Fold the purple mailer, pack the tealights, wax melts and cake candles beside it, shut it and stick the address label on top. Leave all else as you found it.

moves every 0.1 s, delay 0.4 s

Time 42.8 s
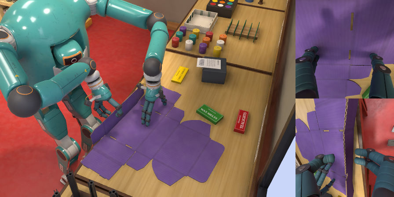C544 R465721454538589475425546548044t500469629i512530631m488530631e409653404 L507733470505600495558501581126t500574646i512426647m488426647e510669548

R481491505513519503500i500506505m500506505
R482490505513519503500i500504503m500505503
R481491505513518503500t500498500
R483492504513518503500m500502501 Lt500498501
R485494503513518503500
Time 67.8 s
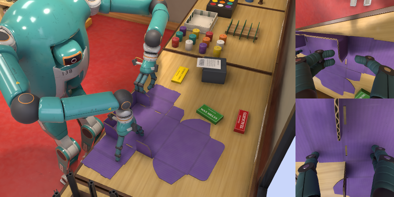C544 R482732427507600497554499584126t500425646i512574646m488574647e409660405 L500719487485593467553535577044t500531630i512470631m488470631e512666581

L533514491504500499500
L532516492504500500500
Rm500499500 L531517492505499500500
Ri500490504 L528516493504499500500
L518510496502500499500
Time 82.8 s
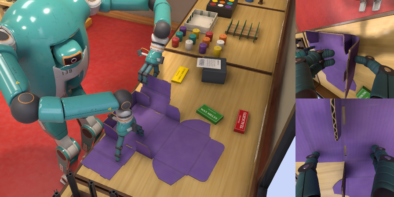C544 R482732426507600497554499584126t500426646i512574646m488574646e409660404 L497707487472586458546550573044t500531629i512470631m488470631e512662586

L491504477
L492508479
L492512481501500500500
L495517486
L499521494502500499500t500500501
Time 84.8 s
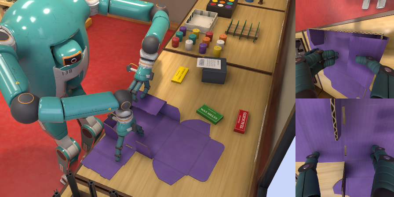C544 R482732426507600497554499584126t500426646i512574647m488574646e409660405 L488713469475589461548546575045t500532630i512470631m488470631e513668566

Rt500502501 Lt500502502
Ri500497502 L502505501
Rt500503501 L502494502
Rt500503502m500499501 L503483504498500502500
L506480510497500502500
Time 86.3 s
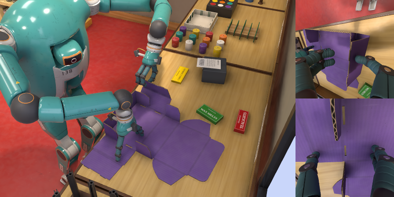C544 R482732426507600497554499584126t500426646i512574647m488574647e409660405 L499704487479592466549540577045t500532630i512470631m488470631e513658581

L505498502502500499500
hold
hold
R499504501t500505501i500494501m500495500 L493491495503500495500t500502501i500496502m500496502
R499497501t500512500i500487500m500488500 L486482490505500491500t500506507i500488513m500488513
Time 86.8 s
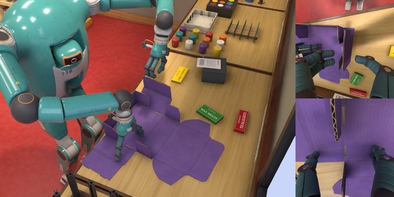C544 R482732426507600497554499584126t500426646i512574647m488574646e409660405 L507698492485596477551528581044t500531630i512470631m488470631e514653580

R500491499498500502500i500488500m500488500 L482482485506500490500t500518516i500480516m500480516
R501486496499500502500t500509499i500489499m500489499 L481488482506500492500t500521514i500483512m500483512
R502485496500500502500t500506499i500490499m500489499 L480495477505500495500i500489505m500489505
R502487496501500502500t500506500i500489500m500488500 L481501473504500497500e498495461
R503487496501500502500t500506500i500488500m500487500 L481504472504500498500i500498500m500498500e496496461
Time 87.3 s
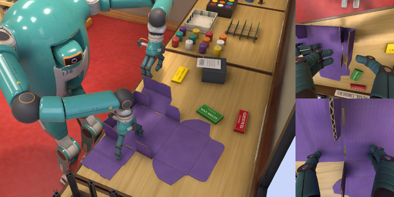C544 R482730426505600496554501584111t500436646i512563647m488563647e409659405 L502693488495598483554517583063t500538637i512458642m488458642e515649572

R502487496t500507500i500488500m500487500 L481504472504500498500
R502487496501500501500t500507500i500488500m500487500 L482505473503500498500
R502488496501500502500t500508500i500488500m500488500 L483508476503500498500
R504489496501500502500t500509500i500488500m500488500 L486511480503499498500
R505491496501500502500t500509500i500488500m500488500 L490514484
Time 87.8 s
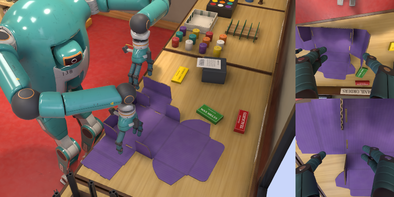C544 R483722424502600497554501584085t500445646i512548647m488546646e410655405 L491692475503600491555506583090t500554646i512447647m488447647e513646550

R505494496t500509500i500488500m500488500 L493518489501500500500
R507495496501500501500t500509500i500488500m500490500 L495521493
R508497495501500501500t500511500i500495500m500496500 L497524497
R509498495501500501500t500512500i500495500m500497500 L499526499500500500500
R509499496501500501500t500512500 L500526500
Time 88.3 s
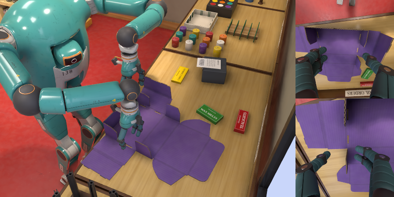C544 R485716422499600499554501584055t500457646i512531647m488528646e412653406 L484698465505600496554500584090t500554645i512447647m488447647e508648537

R509500495501500501500t500504499i500496499m500497499 L500526500
R510500495t500512496i500489497m500489497 L500527501
R510499495501500501500t500502499i500499500m500499500 L500526500
R510499495t500509498i500495499m500496499 L500526500e498510500
R509499495t500499502i500505502m500505502 L500526500
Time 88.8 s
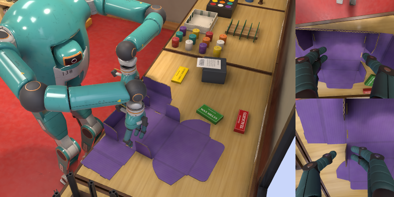C544 R490714419497600501554500584033t500472646i512523647m488522646e417653410 L483712464506600496554500584090t500554645i512447647m488447647e508656536

R510499495500500501500t500501500i500499500m500500501 L500525500
R509500496501500501500t500498502i500504501m500504501 L500523500
R505500498 L500518500
R501500499t500499501 L500515500
L499513500
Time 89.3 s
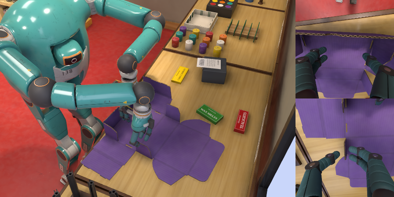C544 R495713416496600502554500584024t500478645i512519646m488520646e423652415 L483726464506600496554500584090t500554645i512447647m488447647e507663536

L500512501
L500511501
hold
L500510502502500499500
Li500498502
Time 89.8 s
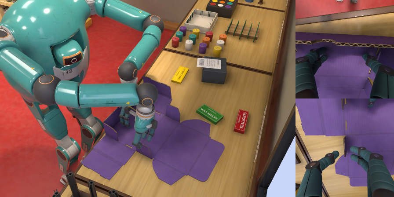C544 R496713416496600503554500584028t500477646i512521646m488522646e424652417 L483732463505600495554502584090t500554645i512448646m488447647e506666537

Li500497502
Lt500499501
Li500497502
hold
Li500497502
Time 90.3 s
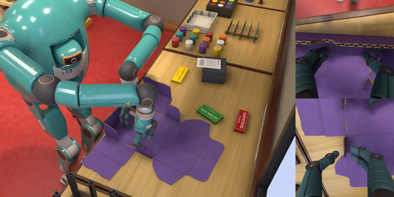C544 R496713416496600503554500584028t500477646i512522646m488522646e424653417 L483732463505600495554502584090t500555645i512448646m488447647e506667537

Li500496502
Lt500499500
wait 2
R501499499 Li500495501
hold
R501500499
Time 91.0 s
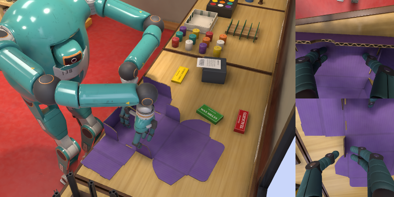C544 R496713416496600503554500584028t500477646i512522646m488522646e424653417 L483732463504600494554502584089t500554646i512448647m488447647e506667537

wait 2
R501509498t500505500i500495500m500496500 Li500494500
R501517498
R501521498m500496500
R502519498i500499500m500499500
R501512498t500506498i500496499m500496499
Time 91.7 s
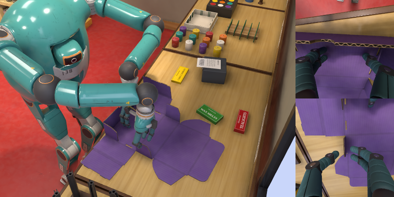C544 R496714415496600503554500584027t500478646i512521647m488522646e424653417 L483732464504600494554503584089t500554645i512448647m488447647e506667537

Rt500501500i500499500m500499500
R501500499t500504498i500497499m500497499
Rt500498501i500501501m500500501
Li500494500
hold
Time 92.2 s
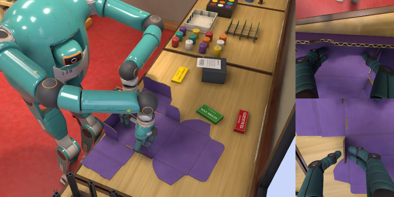C544 R496722415496600503554500584014t500485645i512516646m488517646e425657418 L483732464505600495554502584089t500554645i512447646m488447647e506667537

Rt500504500i500495500m500495500 Li500494501
Rt500505500
Rt500505500i500494500m500495500 Lt500501500
Rt500504500i500494500m500495500 Li500493501
Rt500505500i500494500m500495500
Rt500505500i500494500m500495500
Rt500502500i500499499m500495500
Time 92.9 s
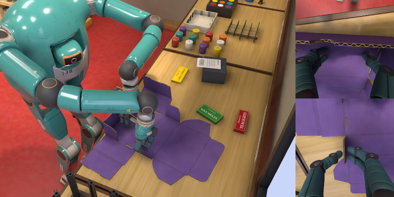C544 R496721415496600503554500584008t500488645i512512647m488512647e425657418 L483732464505600494554502584089t500554645i512447647m488447647e506667537

Rt500502499i500497498m500498499
Rt500506497i500494497m500496498
Rt500511494i500491496m500493496 Li500492500
Lt500501501
Rt500511495i500491496m500492496
hold
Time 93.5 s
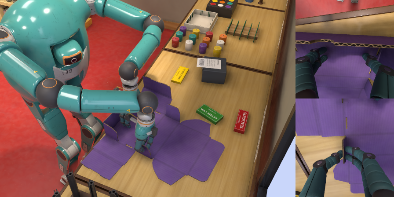C544 R496721415496600503554500584000t500491646i512508647m488508647e425657418 L483732464505600494554502584089t500554645i512448647m488447647e506667537

Rm500493497 Lt500501500
hold
R499500500 Li500492500
R497498501499500499500e494494492
R494497503498500497500 Lt500502500
R490496505498500496500 Li500491500
R488497506498500495500
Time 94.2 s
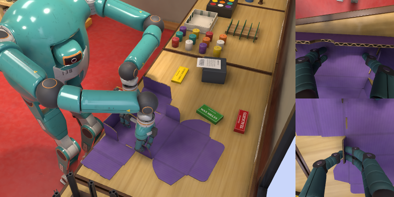C544 R496721415496600503554500584000t500492645i512507646m488507646e424657417 L483732464505600495554502584089t500554646i512447647m488447647e506667537

R486498507499500494500
R486499507499499494500
R486500508500499494500
R486501509500500494500 Li500496500
R486503509501500494500
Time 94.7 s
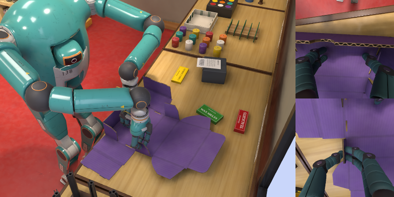C544 R493719417504600499554499584000t500492645i512507646m488507646e415654408 L483732464505600495555502584089t500554646i512447647m488447647e506667537

R486505508501499494500 L502510501i500498500
R485507508502499494500 Lt500503500i500500501
R488508507502499495500 Lt500499500i500502501m500502500
R493507504 Lt500495500i500505501m500504500
R497506502 Lt500494500i500506501
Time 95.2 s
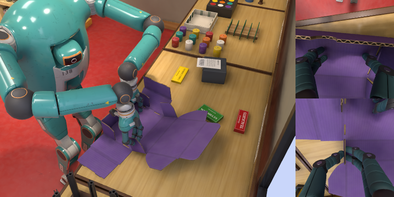C544 R486718421517598497553493585000t500492645i512508647m488506646e404654401 L483732464505600495555501583092t500553646i512442646m488447647e506667536

hold
Lt500496500
Lt500497501i500506502m500499501
R496506502501500500500 Lt500498500i500505501m500498500
R492505503502500497500
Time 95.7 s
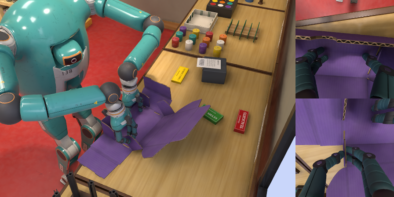C544 R483719423524597498551489585000t500492645i512508647m488507646e399655399 L483732464505600495555501583090t500553645i512442646m488450646e506667536

R488506505502500496500 Lt500499501i500504501
R486509506502500495500 Lm500497500
R487511506502500495500
R487513506502500495500e483504495 Lt500499500
R488514506502501495500
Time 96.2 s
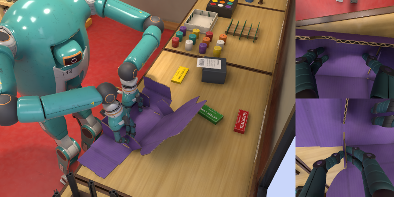C544 R480720424528596500551485585000t500492645i512508647m488507646e395656397 L483732464505600495555501583090t500554645i512442645m488451646e506667536

R488516505503501495500
R491514504503500496500
hold
R499505500t500508497i500490496m500490497
hold
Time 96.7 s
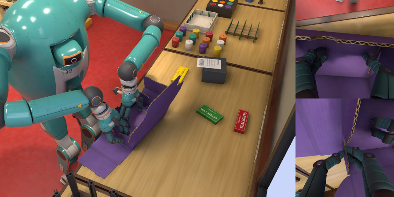C544 R474724427539592502549477584000t500493644i512508647m488509646e385658394 L483732464505600495555501583091t500554645i512442645m488449647e506667536

Lt500500501
hold
L502505501
L502497501
L502486501
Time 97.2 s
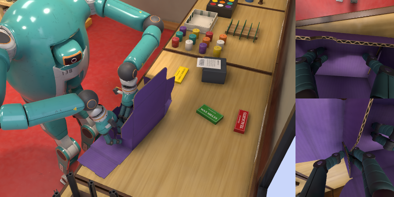C544 R473726428542591503548475584000t500493645i512507647m488509647e383659394 L483732463505600495555501583091t500554645i512442645m488449647e506667536

L501475499500501499500i500504501m500499500
L500470499
Rm500489495 L499470498500501500500
L499477499
L499490500501501500500
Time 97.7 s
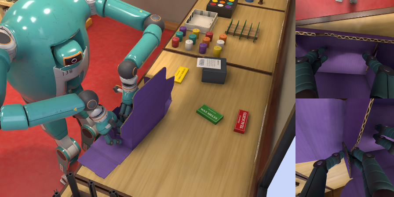C544 R474726428541591503549475584000t500493645i512507647m488509647e383659394 L483727464506600496555500583090t500554646i512446647m488448647e507663536

L500499500
hold
hold
hold
hold
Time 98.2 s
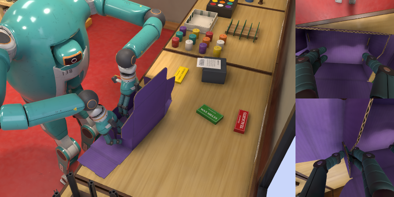C544 R474726428541591503549475584000t500493645i512507647m488509647e383659394 L483717463506600496557500582090t500554646i512447647m488447647e507658535

L499501500
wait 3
L500488499t500493500i500508500m500508500
L500475499500501501500t500489497i500511497m500512496
L503470501499502501500t500490496i500511495m500512494e503481504
L506472504498501501500t500493495i500512488m500513487
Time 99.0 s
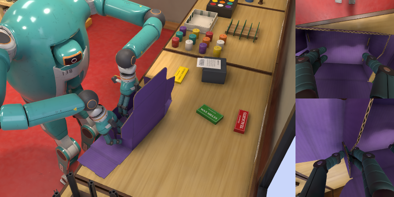C544 R474726428541591503549475584000t500493645i512507647m488509647e383659394 L483717463506600496557500582090t500554646i512447647m488447647e507658535

L510473506497501502500t500495494i500512486m500512487
L513476509497501503500t500492491i500509489m500504493
L515478512496501503500t500490489i500504495m500503496
L516481514496500503500t500492495i500499501m500499500
L517487517496500503500t500496502i500503499m500505497
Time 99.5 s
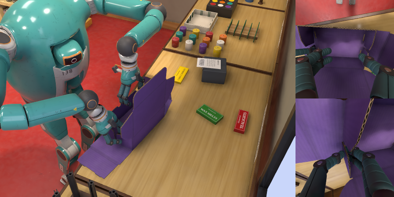C544 R473726428541591503548475584000t500493645i512507647m488509647e383659394 L485702465504600493558503581058t500541641i512465636m488467635e509650539

L518492519495500504500t500504503i500501499m500501499
L518497522495501504500t500500497m500501499
L518500525495501504500t500497496i500502499m500503499
L517504525494500505500t500491494i500505498m500507498
Rt500507497 L517507525493500505500t500501499i500501500m500501500
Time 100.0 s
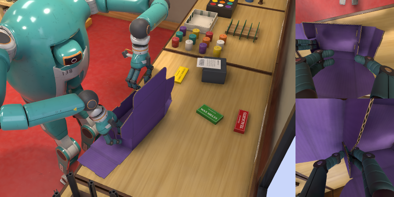C544 R473726428541591503548475584000t500493645i512507647m488509647e383659394 L494693473498599485558514580045t500532635i512470631m488471631e513648553

L517511525491501506500t500502499i500498501m500497501
L517515525490501507500
L517520525489501508500e492511546
L516523523488501509500i500499500
L513525520487502509500
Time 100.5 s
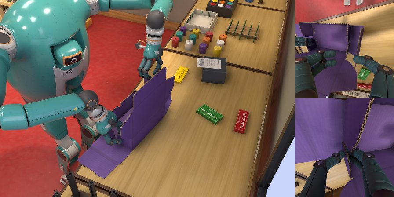C544 R473726428541591503548475584000t500493645i512507647m488509647e383659394 L504695486488595472557530576041t500530630i512472630m488473630e514653576

L511526516486502509500
L506529509486501510500
L501529502487501510500
L497527496488501508500
L493522490490501507500
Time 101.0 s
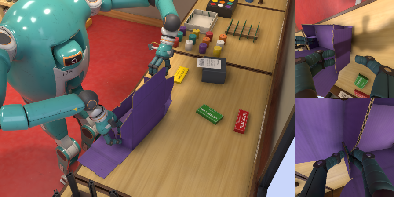C544 R473726428541591503548475584000t500493645i512507647m488509647e383659394 L511707497472583451552556565044t500531629i512470631m488470631e509661598

L489516485493501505500
L487510481495501503500
L486507479496500502500
L485505479
L485501479502500499500e506498484
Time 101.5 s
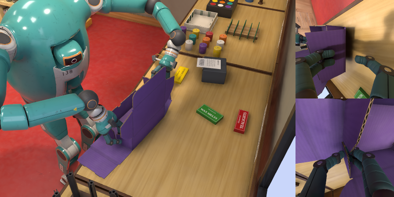C544 R473726428541591503549475584000t500493645i512507647m488509647e383659394 L509719494460566436543575551044t500531629i512470631m488470631e505674600

L485497478507500496500
Rt500506497m500488494 L486495478512499492500
L487495480515498490500
L493496487510498492500
hold
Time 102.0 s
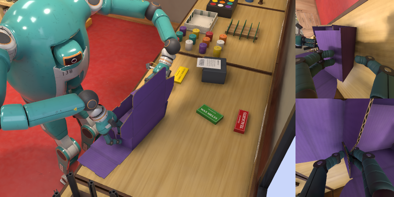C544 R474726428541591503549475584000t500493645i512507647m488509647e383659394 L501720482460567437543574551045t500531629i512470630m488470631e507676592

hold
hold
hold
hold
L500502500506500496500t500494500i500505500m500505500
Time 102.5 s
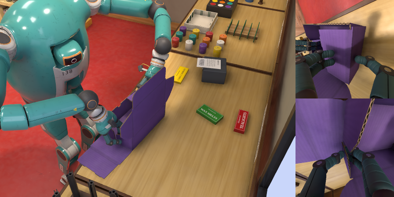C544 R473726428541591503548475584000t500492644i512506647m488508646e383659394 L497719477469579447549561562044t500531629i512470630m488470631e511671583

L500504500511499493500
L500506498513499491500i500499500m500505500
L499508497514499490500t500501500i500501500m500502500
L499509497517498488500t500499499i500503499m500502499
L500509498521498486500
L500508498523498485500t500498499i500503499
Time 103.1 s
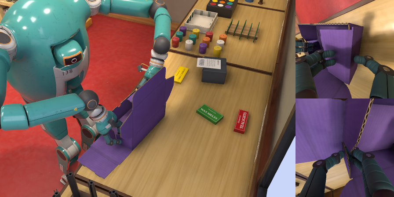C544 R473726428541591503549475584000t500492644i512506647m488508646e383659394 L497720477475586455553551568037t500527629i512472631m488474631e512668577

L501509498522498484500t500498500i500502500m500502500e497487450
L501511499519498486500i500502500
L501513500516498489500
L501513501511499493500t500498499i500502500m500502500
L500513500506500496500
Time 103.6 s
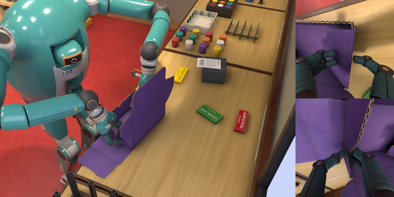C544 R473726428541591503549475584000t500492644i512506647m488508646e384659394 L497725477500599489559509580034t500526628i512474629m488476630e513662554

L500512500m500502500
L500511500t500498500i500502500m500502500
L500507500500500500500m500503500
Lt500497500i500502500m500503500
Lt500496499i500503500m500504500
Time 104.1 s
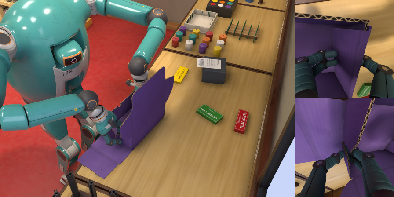C544 R473726428541591503548475584000t500492644i512506647m488508646e384659394 L498731477516598510556483581031t500524628i512476629m488477629e510663543

Lt500495499i500503500
Li500504499m500505499
L500501500499500501500t500494498i500504499
L500501500497500502500i500505498m500506498
L500501500496500503500t500493497i500505498m500506498
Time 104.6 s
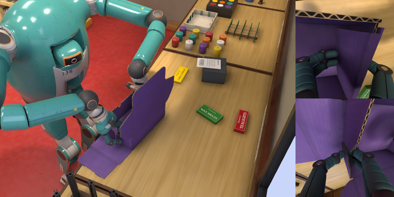C544 R473726428541591503548475584000t500492644i512506647m488508646e384659394 L498733478516598510556483581028t500523629i512478630m488479630e509663543

L500500501496501503500t500493497i500506498m500507497
L501500501497501503500t500492497
L501501501497500502500i500507498m500508497
L501501501498500501500t500492498
Li500508497m500509497
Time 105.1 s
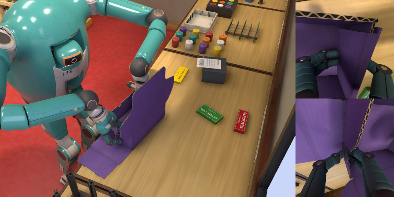C544 R473726428541591503548475584000t500492644i512506647m488508646e383659394 L498733478512599505557489581025t500521628i512479629m488480630e511664547

L501501501
L501501501t500492497i500509496m500510496
hold
Lt500491497i500509496m500510495
L500500500t500491497i500509496m500510495
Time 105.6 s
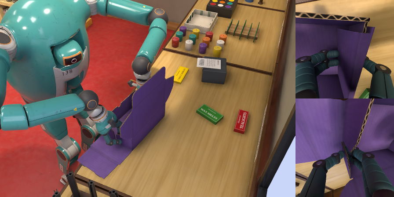C544 R473726428541591503549475584000t500492644i512506647m488508646e383659394 L499733478510600502558493581021t500519628i512481630m488481630e511664549

Lt500490497m500510495
Li500509496m500510495
Lt500491496i500509496m500510495
Rt500506498i500490495m500490496 Lt500491497i500508497m500510496
Lt500492497i500507497
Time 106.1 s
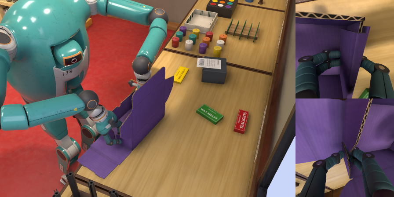C544 R473726428541591503549475584000t500492644i512506647m488508646e383659394 L499734479510600502558493581012t500515627i512485628m488486629e511664550

Lt500492498i500507498m500509497
Lt500491497i500508497
Lt500490496m500510495
Li500509495m500511494
Lt500489495i500509495
hold
